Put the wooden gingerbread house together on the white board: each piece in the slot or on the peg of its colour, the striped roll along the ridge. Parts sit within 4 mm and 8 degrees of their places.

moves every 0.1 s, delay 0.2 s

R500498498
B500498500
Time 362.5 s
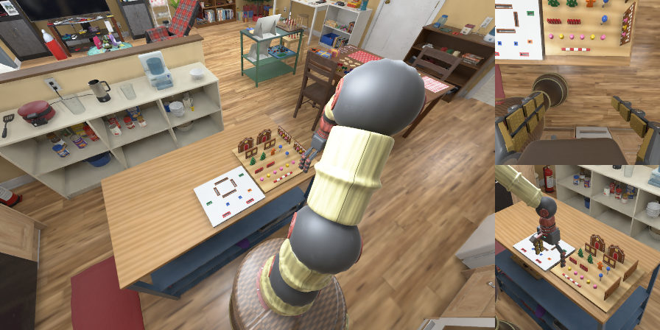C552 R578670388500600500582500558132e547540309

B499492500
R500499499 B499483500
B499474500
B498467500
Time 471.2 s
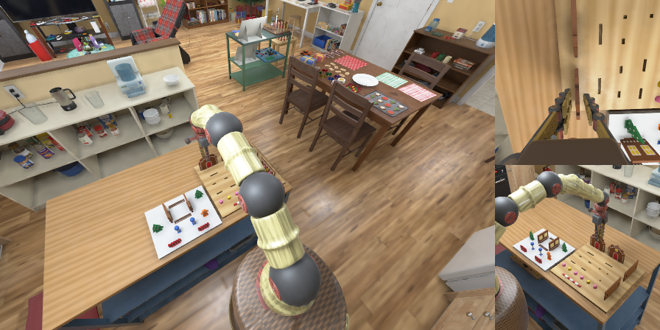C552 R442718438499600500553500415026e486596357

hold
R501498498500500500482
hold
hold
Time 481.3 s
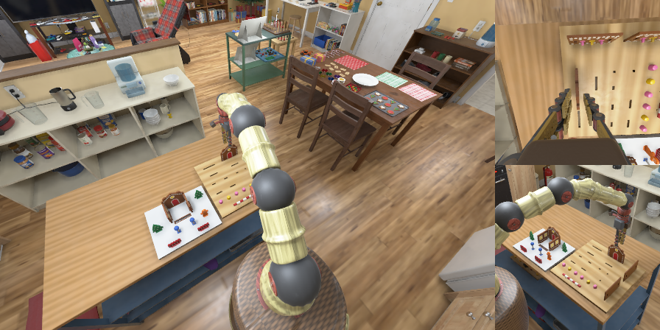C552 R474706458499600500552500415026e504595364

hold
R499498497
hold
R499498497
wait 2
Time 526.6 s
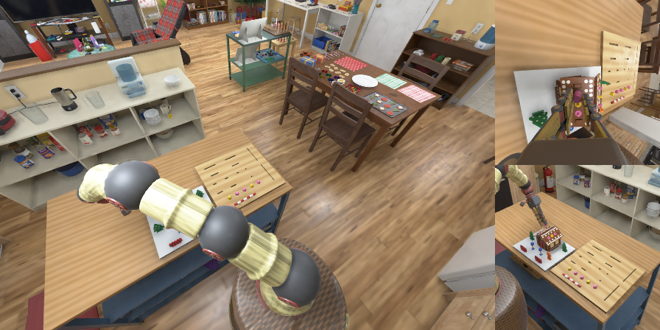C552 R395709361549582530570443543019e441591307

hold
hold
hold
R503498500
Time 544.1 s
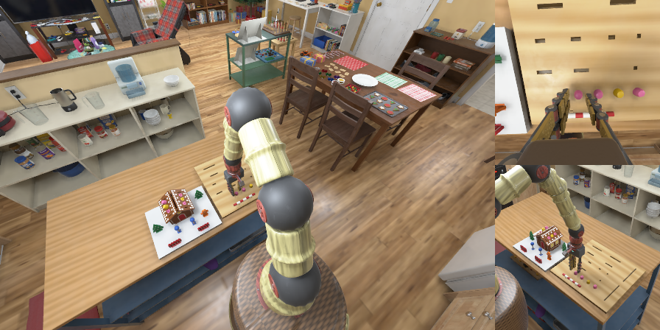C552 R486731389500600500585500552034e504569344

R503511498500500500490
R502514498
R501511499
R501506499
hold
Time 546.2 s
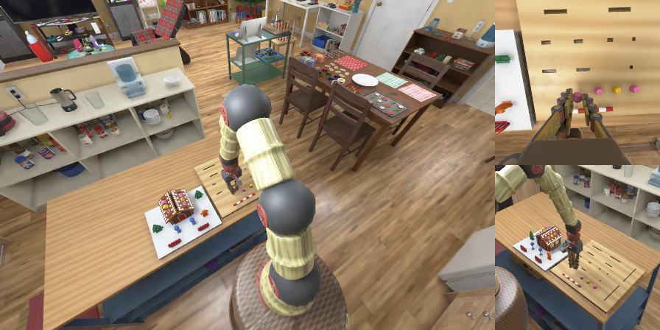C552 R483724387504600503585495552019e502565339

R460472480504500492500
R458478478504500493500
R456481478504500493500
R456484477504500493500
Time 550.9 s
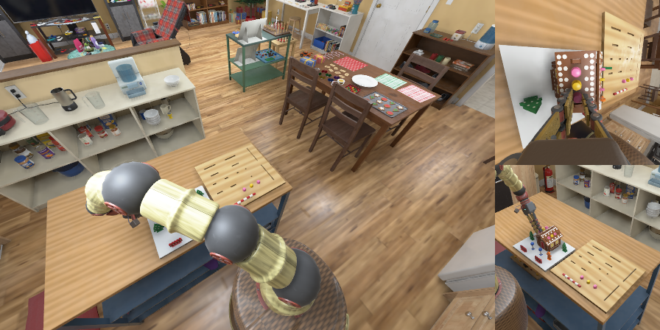C552 R404713350549582529570443542019e445586303

hold
hold
R501498499
hold
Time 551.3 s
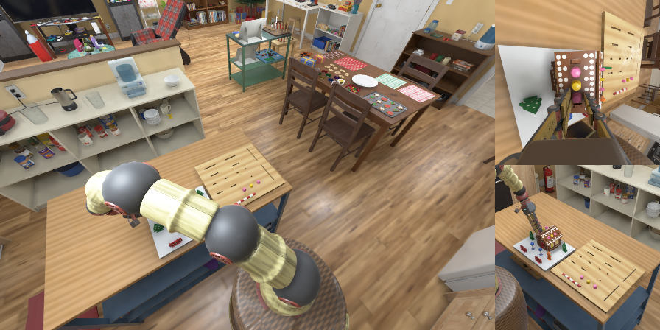C552 R404713350549582529570443542031e445586303

hold
hold
R498492498
R495485496
R493476494500500501500
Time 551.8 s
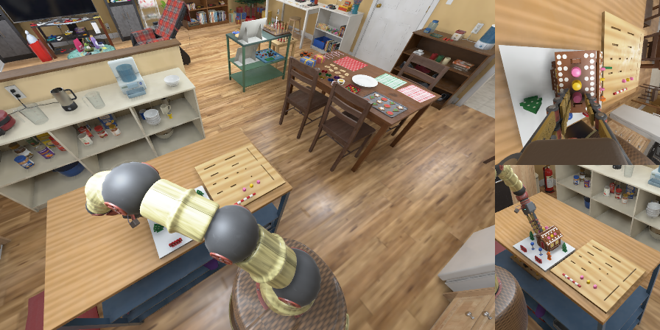C552 R404713350549582529570443542031e445586303

R496471495499500502503
R509472502498500503500
R525478510497500505500
R540488518496500506500
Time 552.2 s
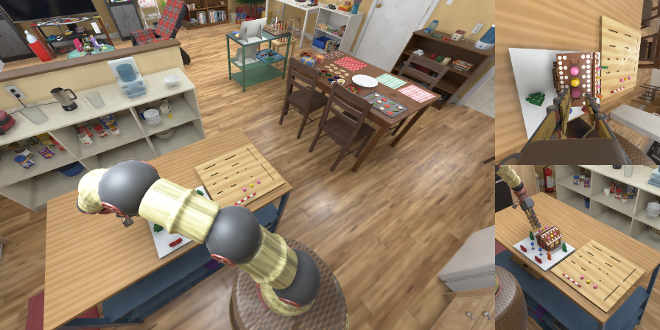C552 R402703348548583529571444543031e449578301

R547494523496500506500
R549501524496500506500
R548504524496500507500
R548506523496500507500
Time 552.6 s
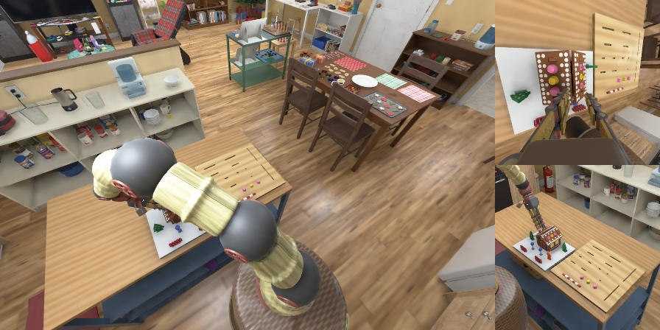C552 R415699355541588525575452545034e459569305

R549506523496500507500
R549507523496500506500
R549507524496500506500
R549508524496500506500
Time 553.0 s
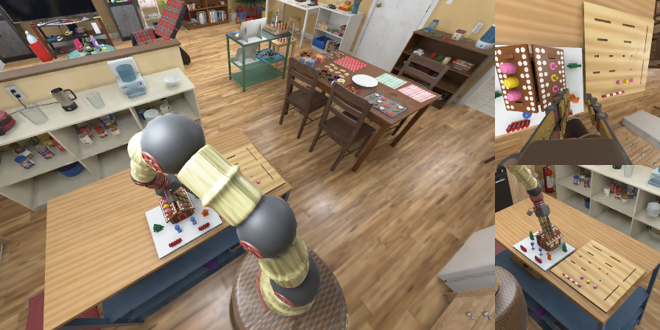C552 R438703366530593519580464548034e476560313

R548508524496500507500
R548509523496500507500
R548509524496500507500
R549511523496500506500
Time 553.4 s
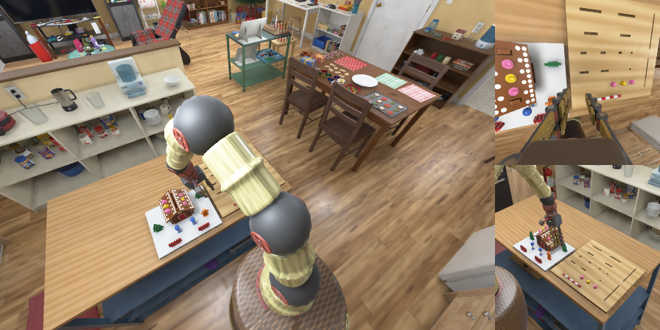C552 R457707376521597512583476550034e489557321

R548512524496500506500
R547515523496500506500
R545517523496500506500
R542521520497500506500
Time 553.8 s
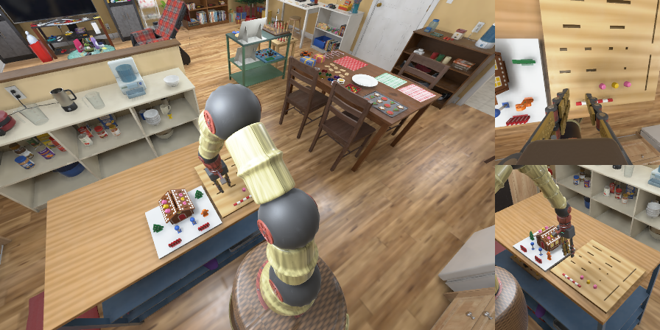C552 R477713386511599506585488552034e501559331

R537524517497500506500
R527525512498500504500
R517523508499500503500
R508518503
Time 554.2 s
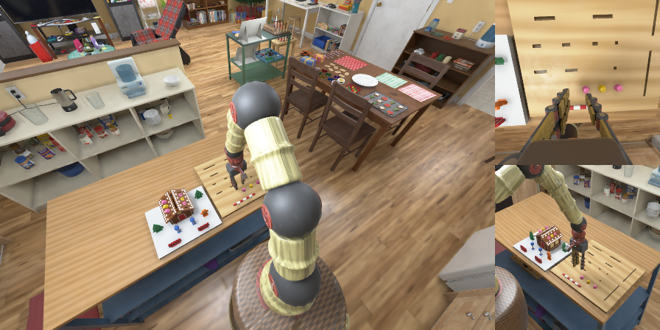C552 R494723394501600500586499552034e510566342

R503512500
R500505498
hold
R500499498
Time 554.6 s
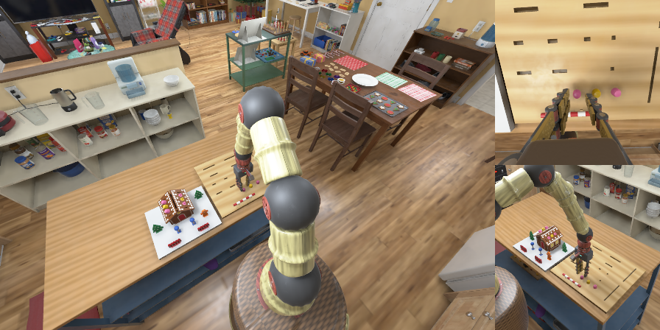C552 R497731396500600499586501552034e511570346

hold
hold
hold
R499498498
R498498498
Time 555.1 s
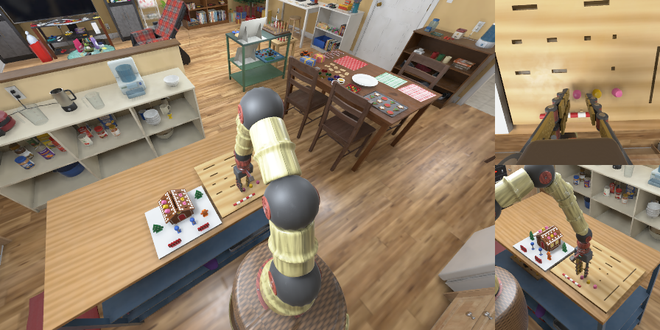C552 R497731396500600500586500552034e511570346

R498499498
hold
hold
hold
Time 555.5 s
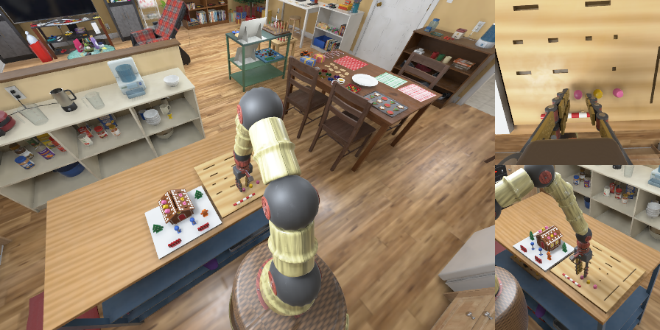C552 R496731396500600500586500552034e511570346

R502505498
R503511498500500500490
R502514498
R500510500
R500505499
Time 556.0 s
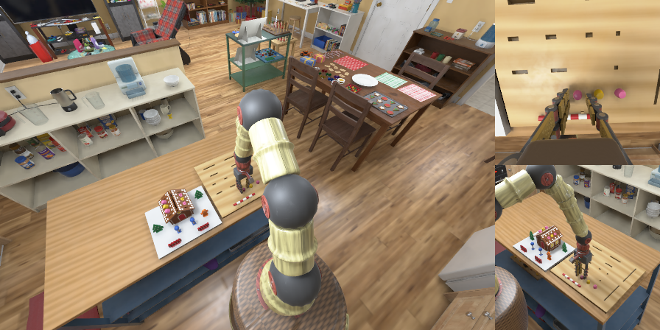C552 R497735396500600499586500552034e511572348

hold
R500498498
R500498499500500500474
hold
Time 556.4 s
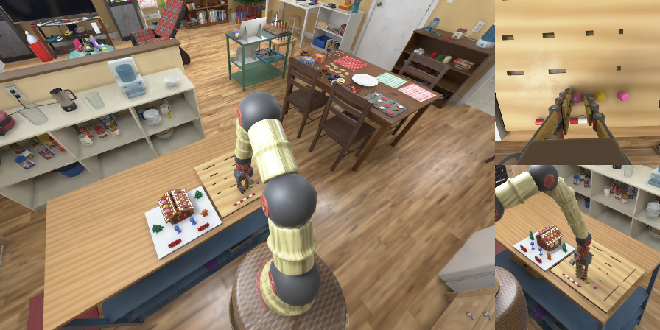C552 R497737395500600499586500552024e511575349

hold
hold
hold
hold
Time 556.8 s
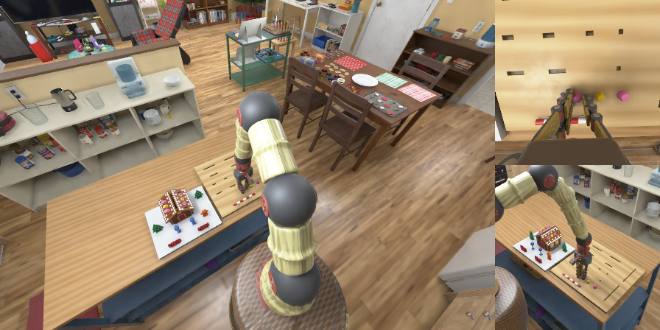C552 R497737396500600499586500552019e510575349

hold
hold
R499491498
R495483497
R485474495498500503500
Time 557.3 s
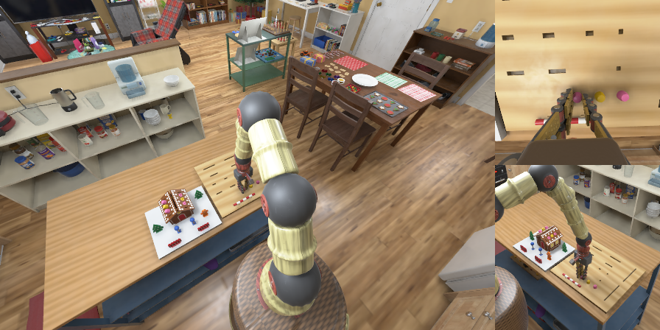C552 R497737396500600499586500552019e510575349

R473470492496500506500
R462469491495500509500
R456472489494500510500
R452475488493500511500
